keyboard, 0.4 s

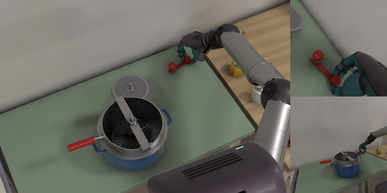R 170 1344 1066, -4 100 3, -78 -5 63, 20, tips 15 28 125, 24 62 126, 6 63 126, -10 41 66, -21 39 60. Camera 1364, 1 83 56, 100 -1 0

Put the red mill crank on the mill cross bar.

> x17 thumb 1 13 -4 index -1 -5 -2 middle 0 -4 -2 ring 0 0 -2 little -1 0 -2
